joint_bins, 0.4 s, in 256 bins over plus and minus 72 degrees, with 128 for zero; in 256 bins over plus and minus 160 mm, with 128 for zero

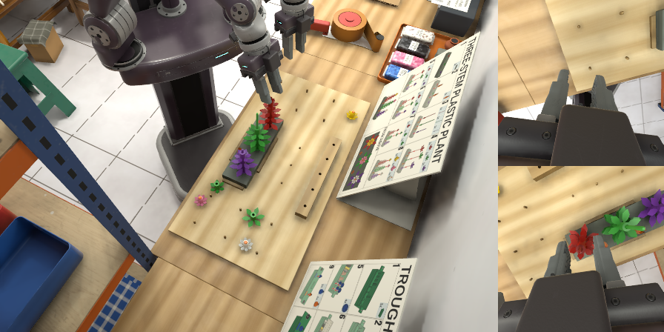R joints -43 15 9 105 -14 32 31, 406 98 171, 34 15 -93, 39 -92 0, 32. L joints 15 -15 14 143 2 30 -6, 268 243 133, 14 2 -99, 19 -98 1, 32. Torso joints 649. Camera 937 -208 873, -46 21 -87, 43 90 -1

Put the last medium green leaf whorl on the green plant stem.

144 133 121 115 139 143 107 88 128 128 128 128 128 128 128 88 128
